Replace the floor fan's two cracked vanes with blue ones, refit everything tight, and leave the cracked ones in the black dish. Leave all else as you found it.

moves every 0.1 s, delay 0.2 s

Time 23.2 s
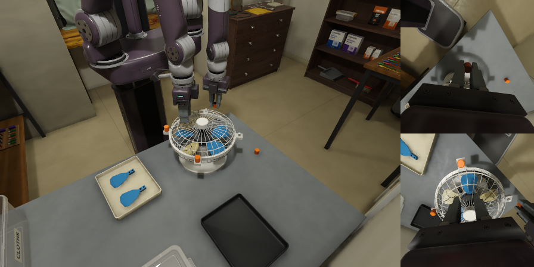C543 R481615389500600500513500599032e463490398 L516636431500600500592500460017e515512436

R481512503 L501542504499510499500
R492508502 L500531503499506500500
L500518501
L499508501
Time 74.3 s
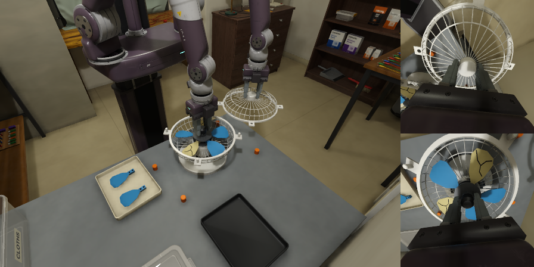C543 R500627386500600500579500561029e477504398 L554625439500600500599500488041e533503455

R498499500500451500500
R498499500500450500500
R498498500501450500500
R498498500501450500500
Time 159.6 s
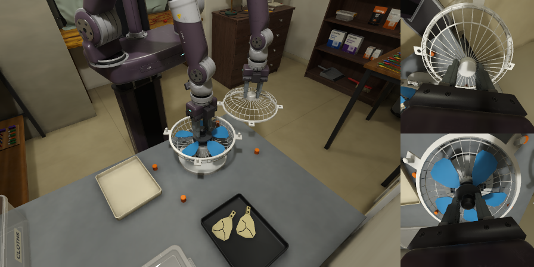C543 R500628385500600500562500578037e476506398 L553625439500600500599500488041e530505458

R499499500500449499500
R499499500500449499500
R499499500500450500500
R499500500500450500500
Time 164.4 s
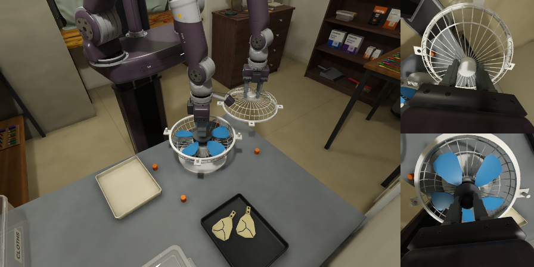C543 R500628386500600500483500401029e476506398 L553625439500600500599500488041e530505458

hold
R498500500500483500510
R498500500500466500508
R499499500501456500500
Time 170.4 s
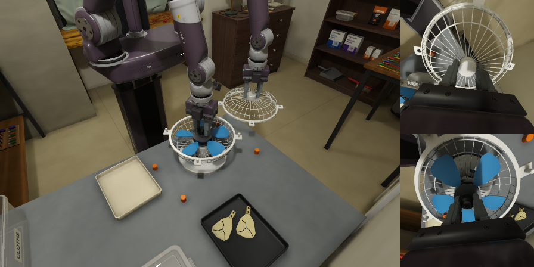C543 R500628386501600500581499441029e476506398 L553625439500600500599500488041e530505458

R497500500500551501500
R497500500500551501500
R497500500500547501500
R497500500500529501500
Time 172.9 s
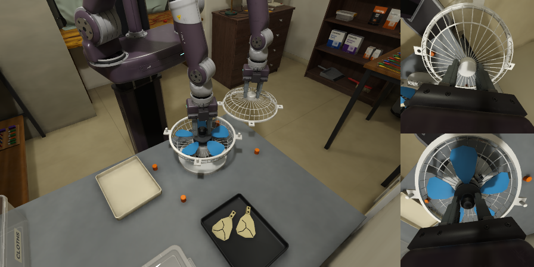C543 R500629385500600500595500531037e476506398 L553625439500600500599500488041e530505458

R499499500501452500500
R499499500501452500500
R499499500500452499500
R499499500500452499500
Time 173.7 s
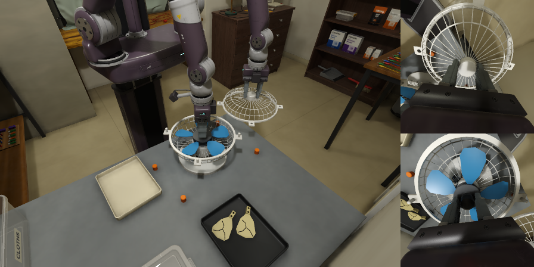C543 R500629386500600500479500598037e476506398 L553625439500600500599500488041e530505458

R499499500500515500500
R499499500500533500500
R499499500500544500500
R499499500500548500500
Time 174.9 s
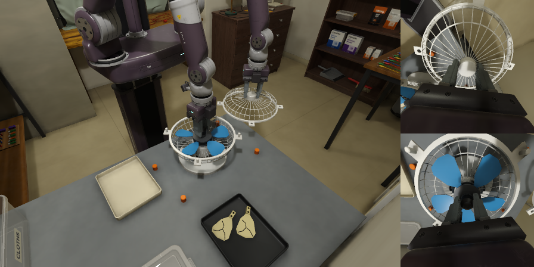C543 R500629386500600501572500570029e476506398 L553625439500600500599500488041e530505458

R498500499499536501500
R498500499499524501500
R498500499499518501500
R498500499500517501500
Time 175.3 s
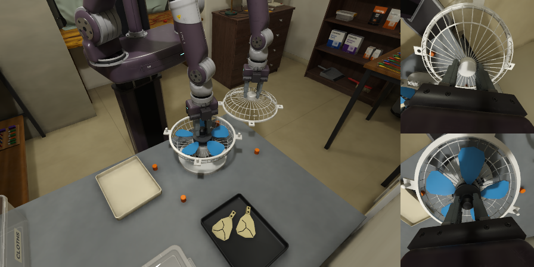C543 R500629386500600501597500525029e476506398 L553625439500600500599500488041e530505458

R498500499500517501500
R498500499499516501500
R497500499499510501500
hold
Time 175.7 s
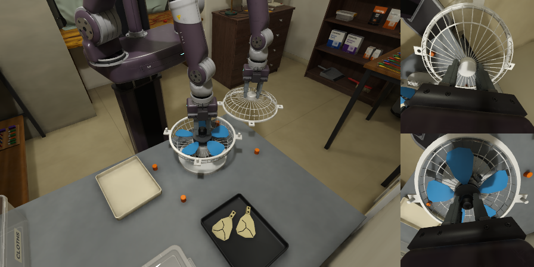C543 R500629386500600501600500499029e476506398 L553625439500600500599500488041e530505458

hold
R497500499500506501500
R497500499500512501500
R497500499500513501500
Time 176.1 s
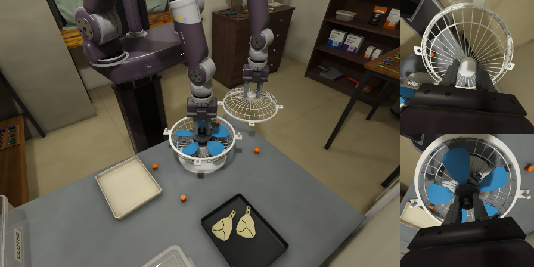C543 R500629386500600500600500492029e476506398 L554625439500600500599500488041e530505458

R497500499500513501500
R497500499500514501500
R497500499500514501500
R497500499500514501500
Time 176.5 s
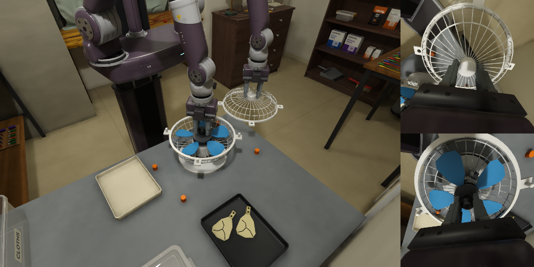C543 R500629386501600501596500471029e476506398 L554625439500600500599500488041e530505458

R497500499500514501500
R497500499500514501500
R497500499500514501500
R497500499500514501500
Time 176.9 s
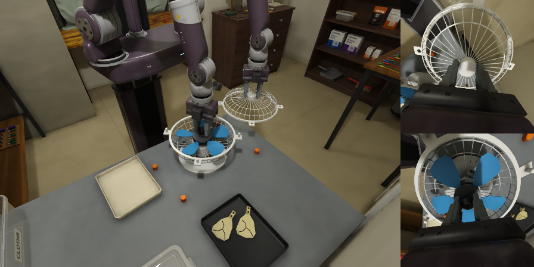C543 R501629386501600501587500451029e476506398 L554625439500600500599500488041e530505458

R497500499500514501500
R497500499500514501500
R497500499500514501500
R497500500500511501500
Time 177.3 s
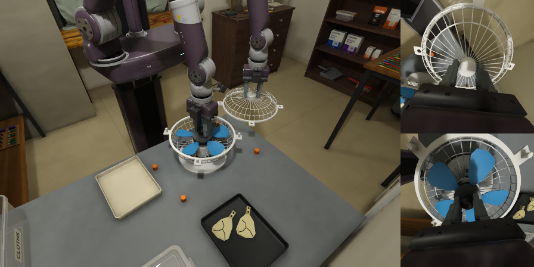C543 R501629386501600501575500434029e476506398 L554625439500600500599500488041e530505458

R499499500500498500500
hold
hold
hold
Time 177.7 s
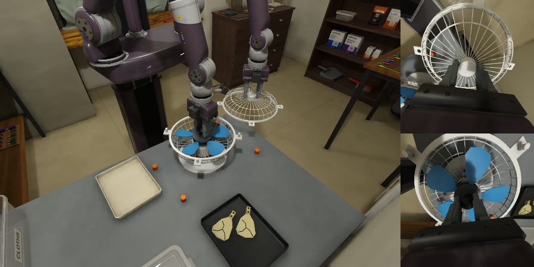C543 R500629386500600501572500431029e476506398 L553625439500600500599500488041e530505458

hold
R499499500500499500517
hold
hold
hold
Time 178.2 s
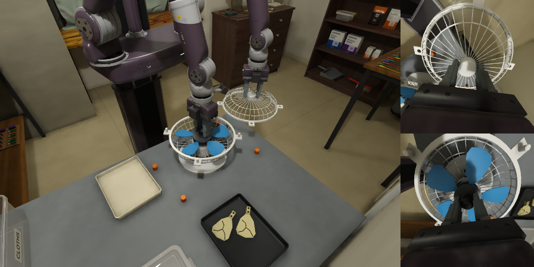C543 R501629386500600501573500431046e476506398 L553625439500600500599500488041e530505458

hold
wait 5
R498498500500499500500
R498489500500492499500
R498477500500481499500 L499498500
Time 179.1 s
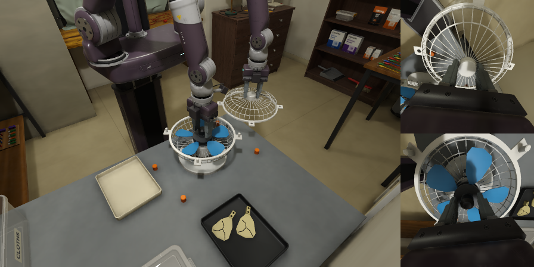C543 R500628386500600501573500432046e476506398 L553625439500600500599500488041e530505458

R496461500500468500500 L498489500
R493449499500458500486 L496479498
R486448496500453500500 L488469490
R479455493500451500500 L479463479
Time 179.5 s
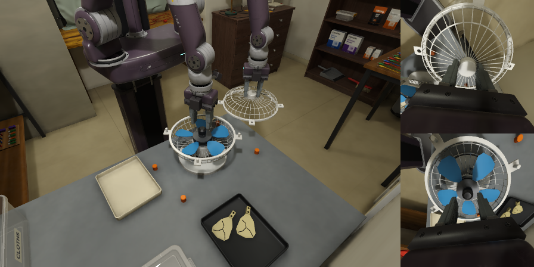C543 R499613385501600500596499471031e467494401 L553621438500600500599500488041e528502459

R470477490500451501500 L470468470
R463502487500451501500 L464479463
R462524485501451501500 L462487460
R462538486500451501500 L461490458
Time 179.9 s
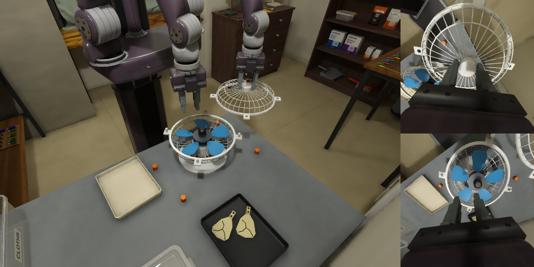C543 R487602381501600500590499544032e456486402 L541608427500600500599500489041e516493457

R462545487500451500500 L460492459
R463546488500451500500 L459493459
R463547489499451500500 L459493459
R464548489499451499500 L460492460500500500500
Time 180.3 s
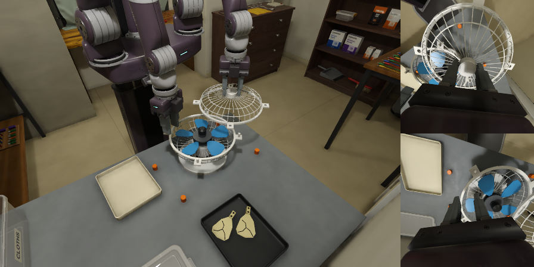C543 R471621375500600501535499593032e457496389 L523605408500600500599500489041e506493449

R469549490499452499500 L461492461
R476549492500454500500 L463493462
R485539494499465500500 L470494471
R493527498499478500500 L480495482
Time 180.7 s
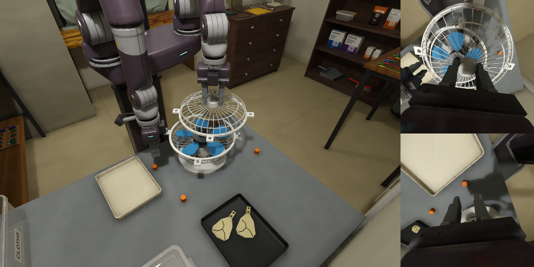C543 R457643371500600501464499593032e453516378 L506602391500600501599500489041e497496440

R499514501499489500500 L490497491
R501504501499496500500
hold
hold
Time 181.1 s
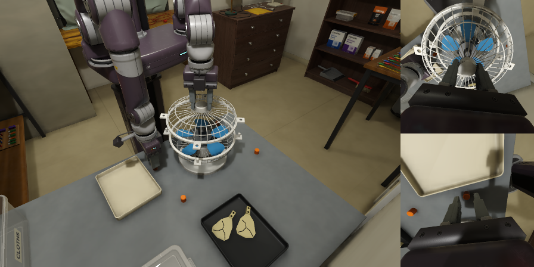C543 R455651371500600500445500583032e451524379 L500600386500600500599500488041e494498438

hold
hold
hold
R501499501 L501499503
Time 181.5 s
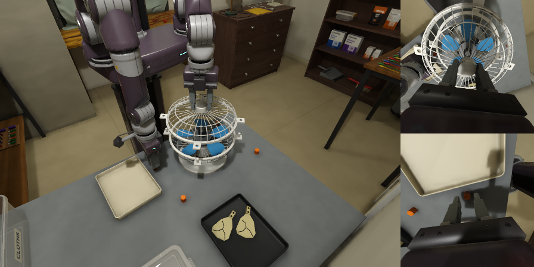C543 R455651371500600500445500583032e451524379 L500601386500600500599500488041e494498438

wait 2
R500499502 L500499501
hold
L500500501
L500507501
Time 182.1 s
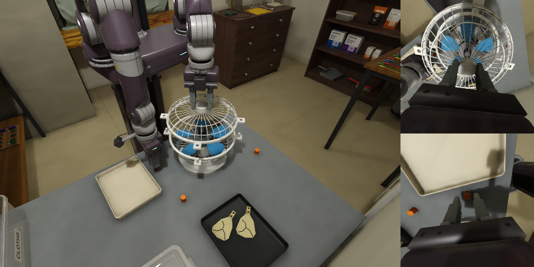C543 R456651371500600500445500583032e451524379 L500601386500600500599500489041e494498438

L501515501500501500500
L501519501
L500519501
L499516502
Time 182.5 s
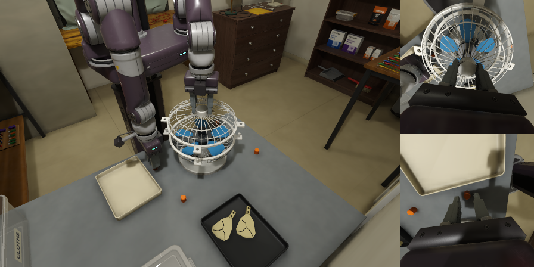C543 R456651371500600500445500583032e451524379 L501607386500600501599500488041e495501435

L500512502
L500507501
L500504501
R500499501 L500503502
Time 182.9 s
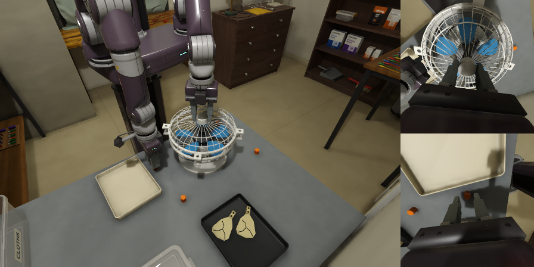C543 R456651371500600500445500583032e451524379 L500613386500600500599500488041e495505433

L500502502
L500502502
L500502501
L500501501
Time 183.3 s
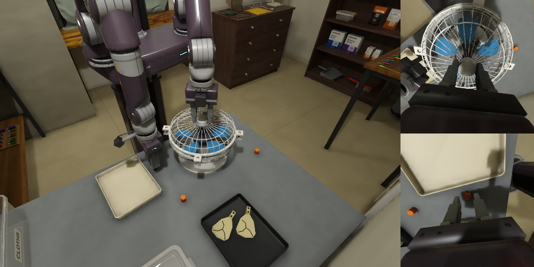C543 R456651371500600500445500583032e451524379 L500615386500600500599500488041e495506432

hold
hold
L500502502
L500505502
L500506501
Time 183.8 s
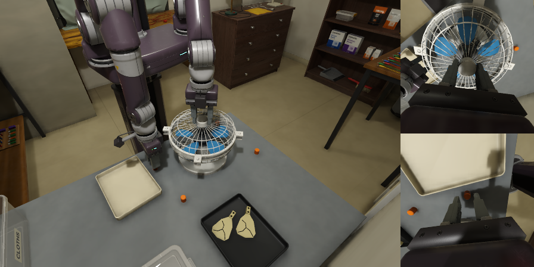C543 R456651371500600500445500583032e451524379 L500615386500600500599500488041e495507432

L500505501
hold
L500501502500500501517
hold
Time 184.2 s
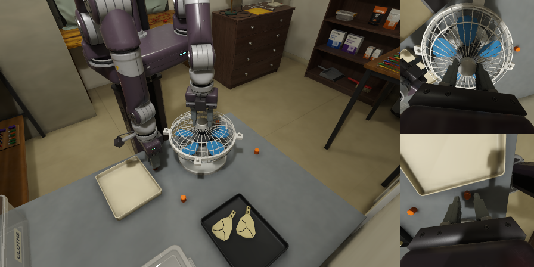C543 R456651371500600500445500583032e451524379 L500618386500600500599500488041e495508431

hold
hold
L500497502
L500488502499501500500
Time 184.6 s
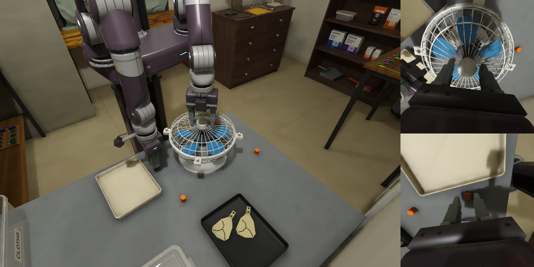C543 R456651371500600500445500583032e451524379 L501618386499600500599501488058e495508431

L501479505499502500500
L504475515500505500500
L509477527500507500474
L513490540500509500500
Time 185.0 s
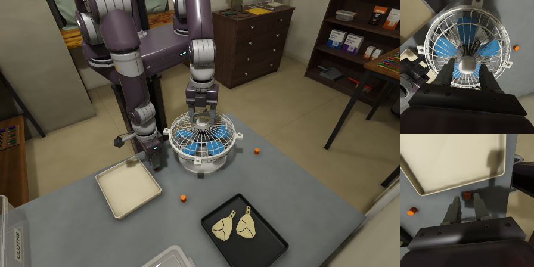C543 R456651371500600500445500583032e451524379 L501612387499600499599501485058e495502435

L516504549501510500500
L518515552501510500500
L518521551500510500500
L516527548500510499500
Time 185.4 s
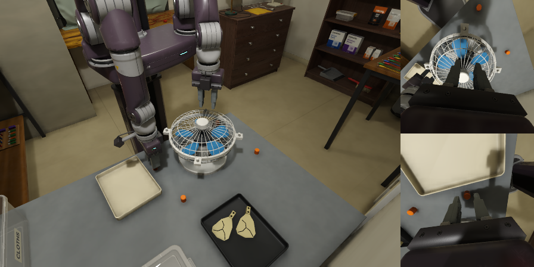C543 R456651371500600500445500583032e451524379 L508610405499600499596501472032e500496445

L514533545501509499500
L511541538501509500500
L509547531500510500500
L507550522500510499500
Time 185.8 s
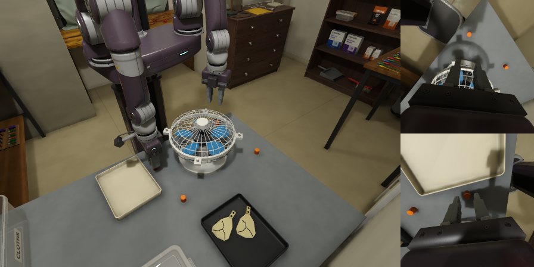C543 R456651371500600500445500583032e451524379 L515624424499600500591501458032e508503445

L504549514500509499500
L501539508499507500500
L500526504499504500500
L499512502
